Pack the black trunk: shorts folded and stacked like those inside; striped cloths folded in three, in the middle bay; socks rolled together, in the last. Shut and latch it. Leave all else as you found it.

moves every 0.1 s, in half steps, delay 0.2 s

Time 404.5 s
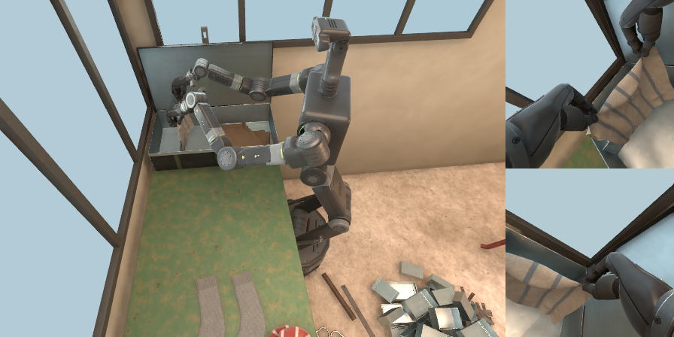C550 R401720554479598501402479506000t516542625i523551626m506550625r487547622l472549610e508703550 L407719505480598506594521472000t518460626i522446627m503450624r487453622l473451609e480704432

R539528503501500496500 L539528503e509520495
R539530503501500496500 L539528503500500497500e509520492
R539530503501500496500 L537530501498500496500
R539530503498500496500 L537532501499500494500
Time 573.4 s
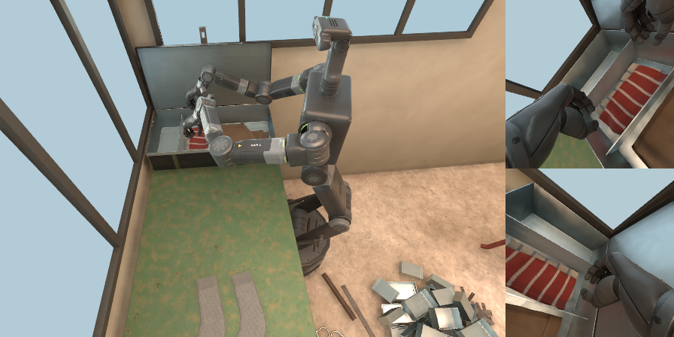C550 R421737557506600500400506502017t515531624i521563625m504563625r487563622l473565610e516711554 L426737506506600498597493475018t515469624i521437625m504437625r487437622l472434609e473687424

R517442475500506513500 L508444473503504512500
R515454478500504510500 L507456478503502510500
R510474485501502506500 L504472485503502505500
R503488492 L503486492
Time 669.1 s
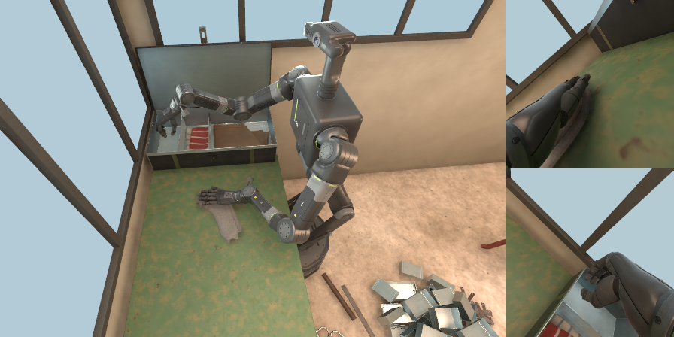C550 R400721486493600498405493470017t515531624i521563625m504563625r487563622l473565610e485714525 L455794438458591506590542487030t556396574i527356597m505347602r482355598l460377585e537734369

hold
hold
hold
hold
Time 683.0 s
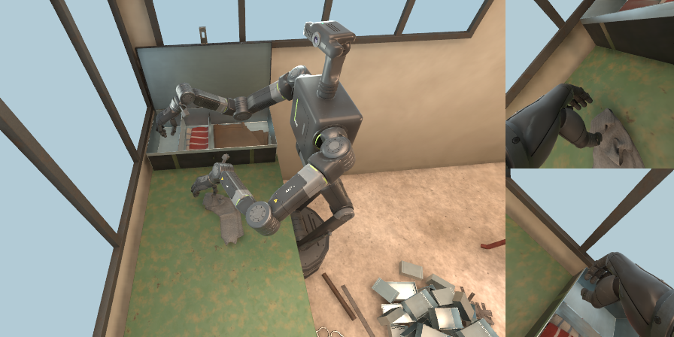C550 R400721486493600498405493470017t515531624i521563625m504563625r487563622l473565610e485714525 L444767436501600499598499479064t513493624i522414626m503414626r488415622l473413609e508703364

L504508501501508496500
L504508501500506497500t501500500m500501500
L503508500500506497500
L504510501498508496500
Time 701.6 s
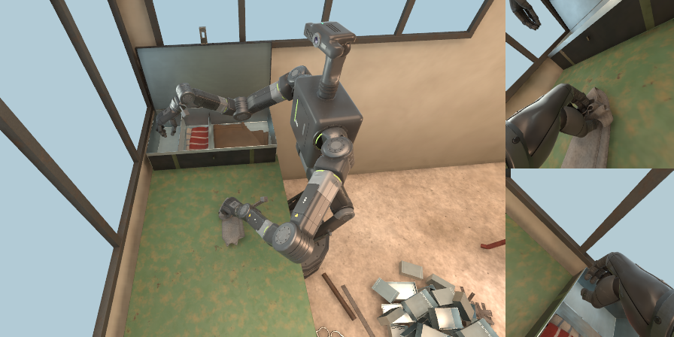C550 R400721486493600498405493470017t515531624i521563625m504563625r487563622l473565610e485714525 L475780417487598515565520427013t516466625i521438626m504439626r487446622l472444609e529692338

L505506497502500501500t500492499i500505498m500508499r500504500l500504500
L505506497t500495499i500504499m500503499r500501500l500502500
L505506497502500501500t501484495i499510497m501505497
Lt503471488i499518494m501509495r501501499
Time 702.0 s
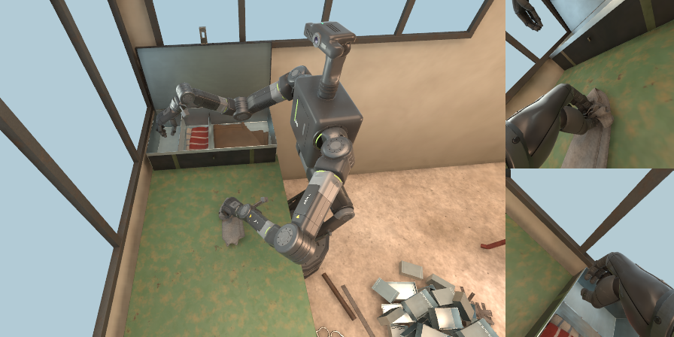C550 R400721486493600498405493470017t515531624i521563625m504563625r487563622l473565610e485714525 L475780417485598516565522427006t515465626i521443626m504444627r487451622l472450609e531693337

Lt505460479i498524489m501513494
Lt505459477i497525488m501513494
Lr500501500
hold
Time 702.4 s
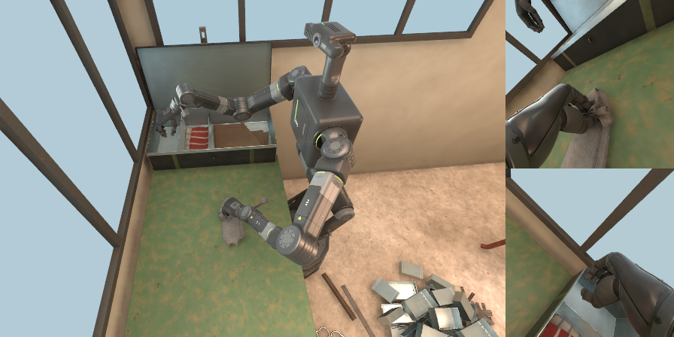C550 R400721486493600498405493470017t515531624i521563625m504563625r487563622l473565610e485714525 L475780417484597517565523427003t516462625i522444627m504444626r488451622l472451609e532694337

hold
hold
Lt505459478
hold
Lr500502499
Li497525488l500501500
hold
Lt505459477
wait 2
L503498500497498498500
L502488501495498496500
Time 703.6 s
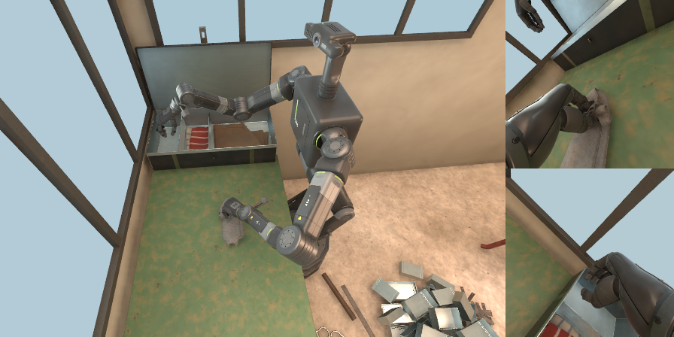C550 R400721486493600498405493470017t515531624i521563625m504563625r487563622l473565610e485714525 L476780417485597517565523427002t516461625i521444627m505444626r487452622l472451609e532694337

L498478506494498495500
L495470509492498494500m499513494
L494466511493498492500
L493466512493498492500i498526488e456446516
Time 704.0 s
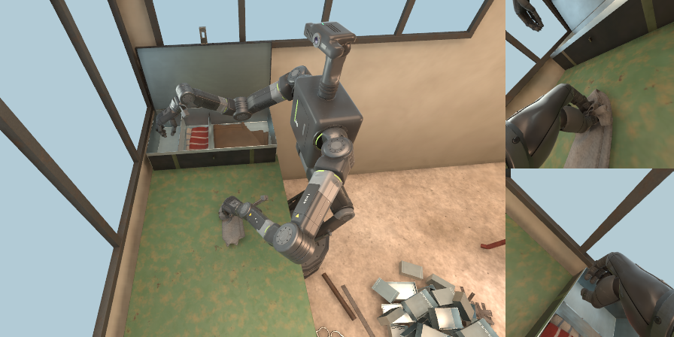C550 R400721486493600498405493470017t515531624i521563625m504563625r487563622l473565610e485714525 L475777417487598514566520428002t516461625i521444627m505444626r487452622l472451609e530690337

L492470514492498494500
L489472517492498494500
L488478516492496494500t505459477
L484476520494496495500
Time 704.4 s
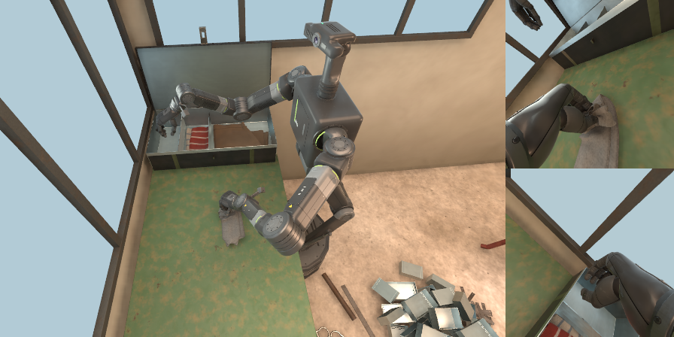C550 R400720486493600498405493470017t515531624i521563625m504563625r487563622l473565610e485714525 L474771419491599509568513428001t515461625i522444627m503445626r487453621l472451609e522681340

L483478522492496494500
L480480525493496492500
L477484525493494492500
L476484527494494495500
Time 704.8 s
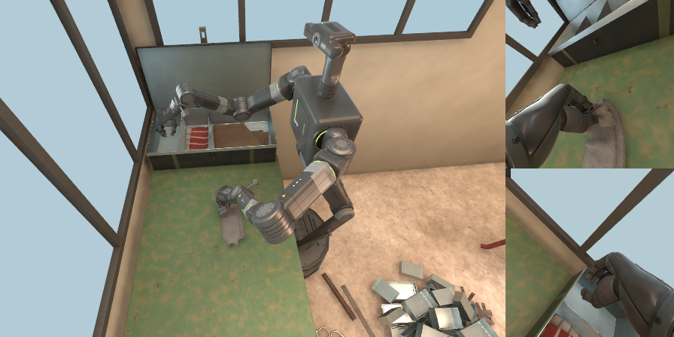C550 R400721486493600498405493470017t515531624i521563625m504563625r487563622l473565610e485714525 L470767423496600504570506429001t515461625i522445627m502445626r487453621l472451609e514673345

L480488522495496496500
L485492516495498496500
L493494509
L499496504
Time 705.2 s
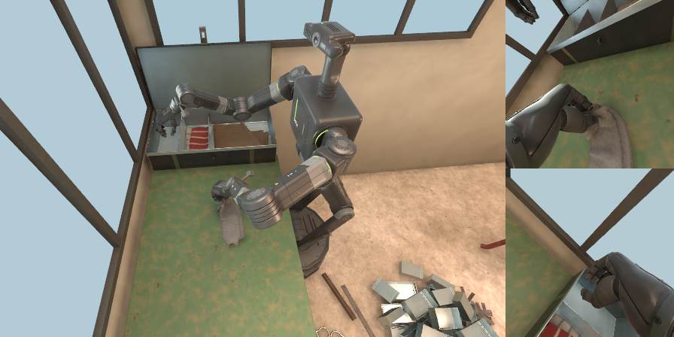C550 R400721486493600498405493470017t515531624i521563625m504563625r487563622l473565610e485714525 L465765428500600501573501431001t515461625i522445627m502445626r487453621l472451609e506668353

hold
hold
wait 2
L503500500
hold
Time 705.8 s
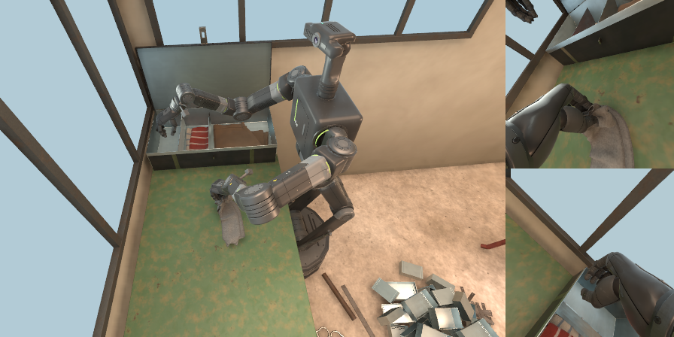C550 R400721486493600498405493470017t515531624i521563625m504563625r487563622l473565610e485714525 L465765429500600500573500432001t515461625i522445627m502445626r487453621l472451609e504666356

hold
hold
hold
hold
hold
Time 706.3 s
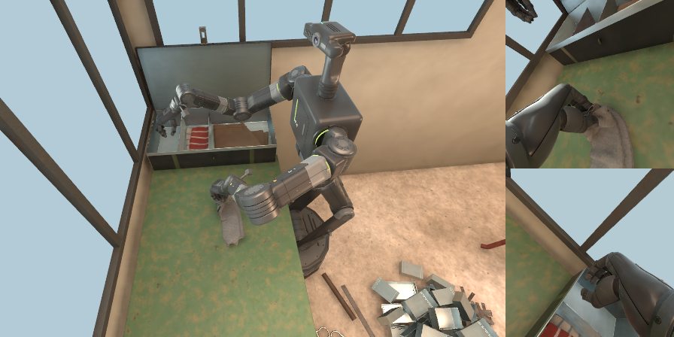C550 R400721486493600498405493470017t515531624i521563625m504563625r487563622l473565610e485714525 L465765429500600500573500432001t515461625i522445627m502445626r487453621l472451609e505666356

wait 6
L493498505498500499500e495504506
L484500513497498498500e485502522
L474504520495498493500e474496538
L469506526493498492500e469494549
L465508528493498492500e468496553
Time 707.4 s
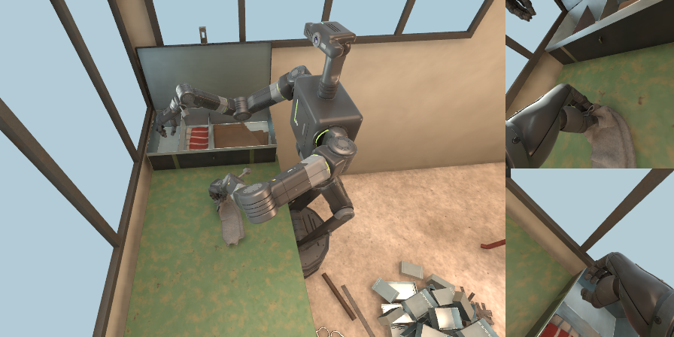C550 R400720486493600498405493470017t515531624i521563625m504563625r487563622l473565610e485714525 L463765430502600498573498432001t515461625i522445627m503445626r487453621l472451609e504667357

L466510529492496494500e470498558
L466512527492496494500e471500559
L469516524491498493500e476512553
L469512524493498492500e482520542
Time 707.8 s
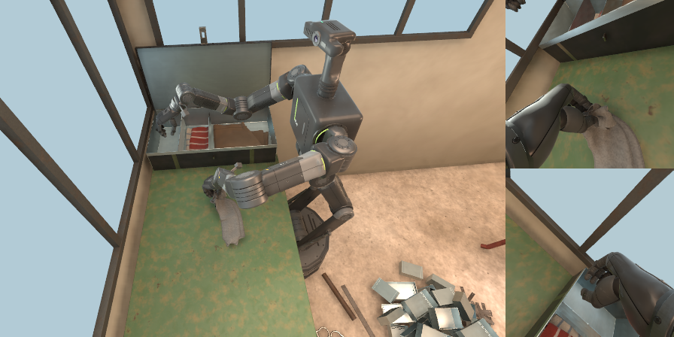C550 R400721486493600498405493470017t515531624i521563625m504563625r487563622l473565610e485714525 L455768436508600494574490434001t515461625i522445627m503445626r487453621l472451609e497665368

L470516525493496492500e487532536
L470520525495494493500e489544533
L470520525494496495500e494548531
L474530523494496495500e495558532
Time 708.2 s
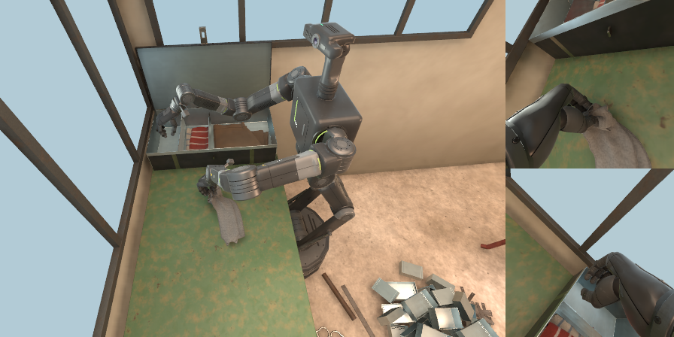C550 R400721486494600498405493470017t515531624i521563625m504563625r487563622l473565610e485715525 L449771440514598489575482436001t515461625i522445627m503445626r487453621l472451609e493670377

L475526521494496495500e496552537
L480522515495496493500e499546530
L486514512e501536521
L493510505498498499500
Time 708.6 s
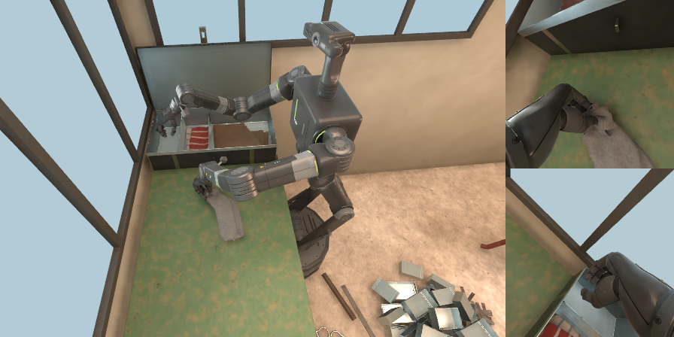C550 R400721486493600498405493470017t515531624i521563625m504563625r487563622l473565610e485714525 L443777445519597485576476439001t515461625i522445627m503445626r487453621l472451609e492680384

L499500502
hold
hold
L501498498500500500500
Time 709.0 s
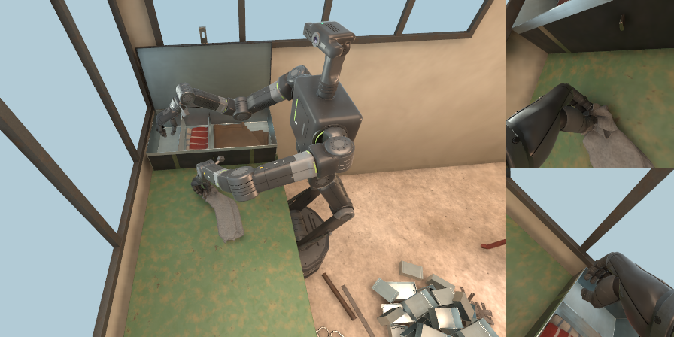C550 R400721486493600498405493470017t515531624i521563625m504563625r487563622l473565610e485714525 L442779446520597484576474440001t515461625i522445627m503445626r487453621l472451609e492684387

hold
Lt504464481i498521490m502510495r500498501l499497500
L502498501t502486493i499505497m502497498r500491501l498488502
L499498504t500514500i500486499m501488499r499473502l499477501e504514501
L498496503t500524500i501483499m501484499r499475500l501476500e504520501
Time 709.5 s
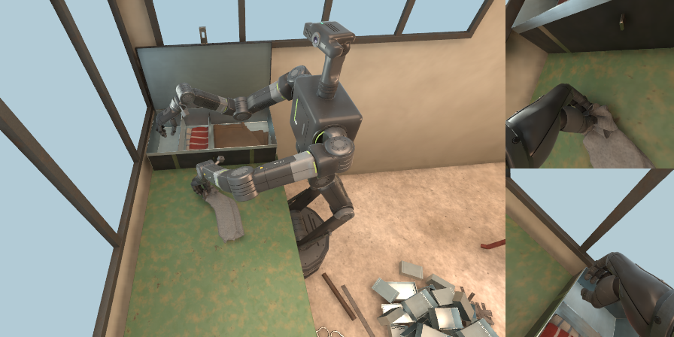C550 R400721486493600498405493470017t515531624i521563625m504563625r487563622l473565610e485714525 L442779446521597484576474440001t515461625i521445627m503445626r487452622l472451609e492684387

L498498503t500526500i500479499m500483500r501483499l502485499e504516501
L496496502t500513500i500489500r501493498l502492499
L498496503t500503500i500496500l501495499
L498492503i500501500l500497499
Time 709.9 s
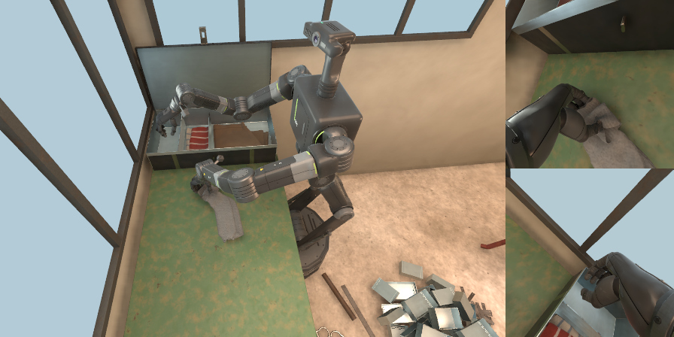C550 R400721486493600498405493470017t515531624i521563625m504563625r487563622l473565610e485714525 L441778447521597484576474440038t515481625i521427625m504428625r487426622l472425610e493687387

L498492503r500499500
L498488503
L498484503
L498478503
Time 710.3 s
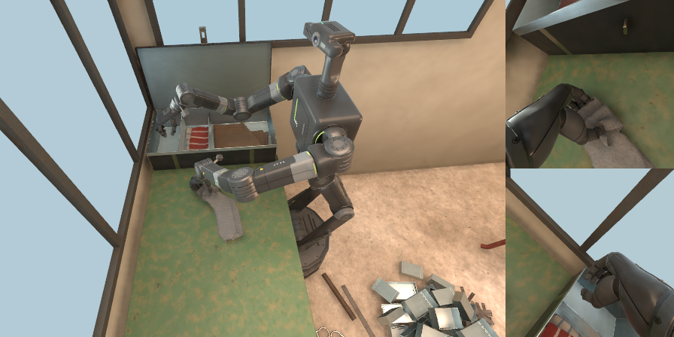C550 R400721486493600498405493470017t515531624i521563625m504563625r487563622l473565610e485714525 L440778448521597484576474440046t515484625i521423625m504423625r487423621l472421609e492687388

L498472503
L498466503
L499464502502502501500
L501462498503504505500
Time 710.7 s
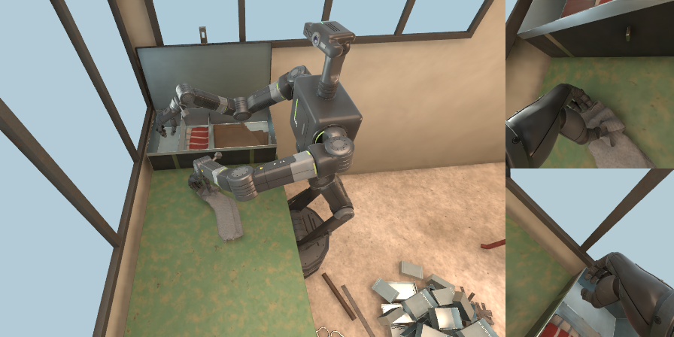C550 R400721486493600498405493470017t515531624i521563625m504563625r487563622l473565610e485714525 L439774448521597484576474440046t515484625i521423625m504423625r487423621l472421609e492685388

L504458495508508509500
L507450495513512513500
L509456492513514513500e511476455
L510472490511516512500
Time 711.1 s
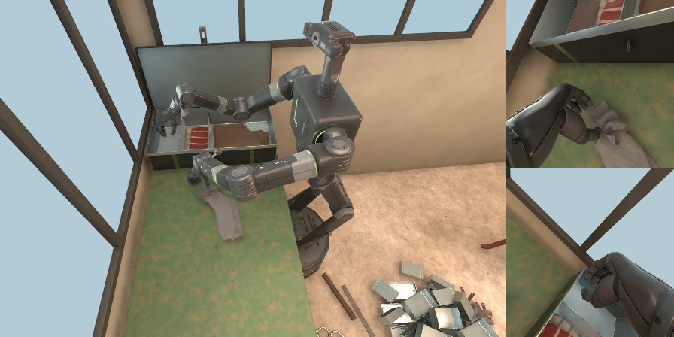C550 R400721486493600498405493470017t515531624i521563625m504563625r487563622l473565610e485714525 L438767449517598486575478438046t515484625i521423625m504423625r487423621l472421609e492681384

L514490486511516509500
L514494483511516506500
L517496475511514506500
L522496469511514506500
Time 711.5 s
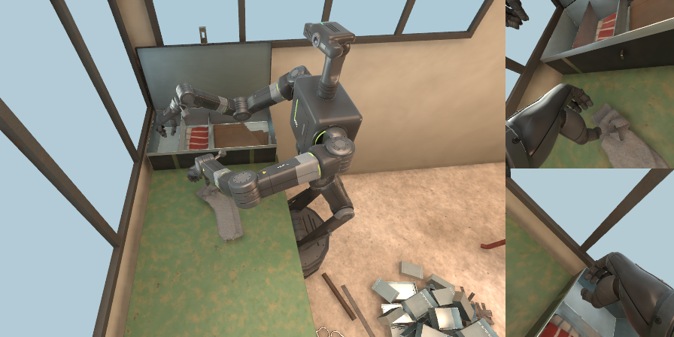C550 R400721486493600498405493470017t515531624i521563625m504563625r487563622l473565610e485714525 L440761447507599493569490428046t515484625i521423625m504423625r487423621l472421609e495678375

L526496462511516506500
L528496456511516506500
L530496450511516506500
L535498443511514506500e546514439
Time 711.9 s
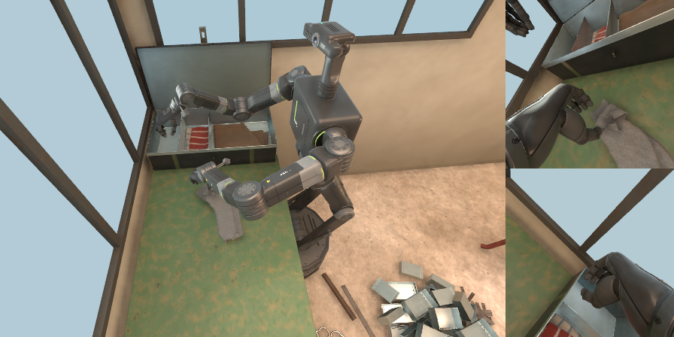C550 R400721486493600498405493470017t515531624i521563625m504563625r487563622l473565610e485714525 L443760442503600500561498421046t515484625i521423625m504423625r487423621l472421609e499680365

L539498439511516506500e553516437
L541498433511516506500e561520436
L543498430511516506500e566528440
L545496424511516506500e576530440
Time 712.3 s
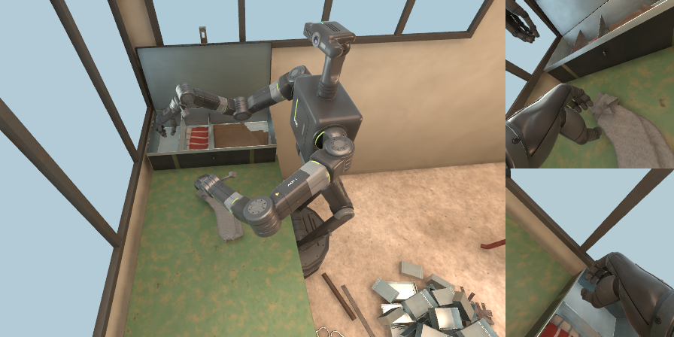C550 R400720486493600498405493470017t515531624i521563625m504563625r487563622l473565610e485714525 L449760431498600507552507415046t515484625i521423625m504423625r487423621l472421609e509682353

L549498416511516506500e580528444
L550500412511516506500e581522449
L552498409511516506500
L556500404511516506500
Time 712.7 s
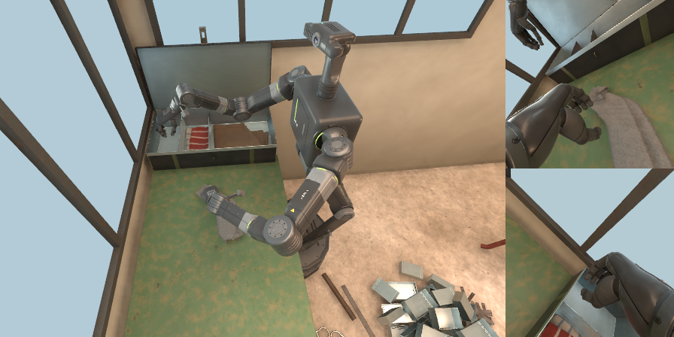C550 R400721486493600498405493470017t515531624i521563625m504563625r487563622l473565610e485714525 L458760415495599515542516410046t515484625i521423625m504423625r487423621l472421609e524688340

L551498410509514505500
L542500428508512503500
L527498453
L512500482
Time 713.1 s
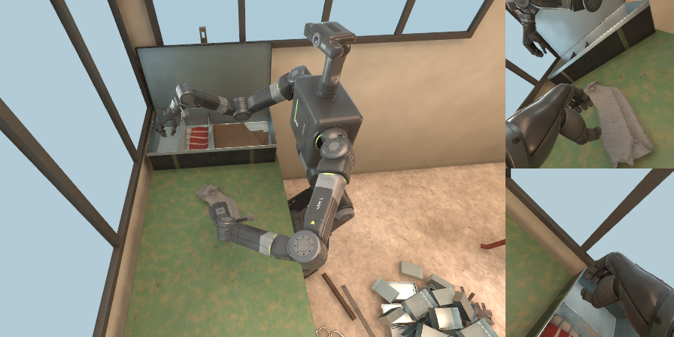C550 R400720486493600498405493470017t515531624i521563625m504563625r487563622l473565610e485714525 L469760396493597523531524408046t515484625i521423625m504423625r487423621l472421609e541690331

hold
L500498503
hold
L503498500t500497500i500503500m500502500r500503500l500504500
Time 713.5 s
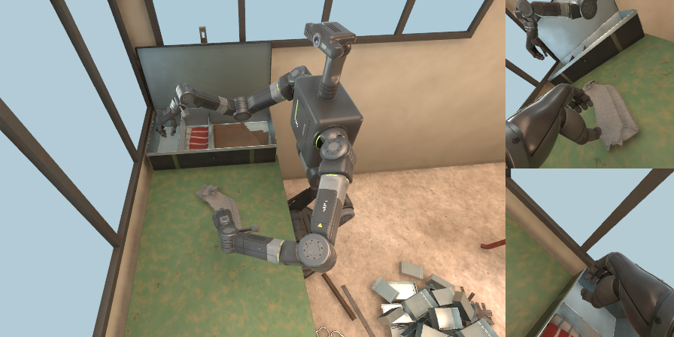C550 R400721486493600498405493470017t515531624i521563625m504563625r487563622l473565610e485714525 L472760390493597525528526408046t515484625i521423625m504423625r487423621l472421609e546691330

L507506495497502500500t500495500i500504500m500504500r500505500
L510516490493504499500r500504500
L515528484488506498500t500496499m500500501e494496501
L516536480485506496500t501489498i500505499m500502500
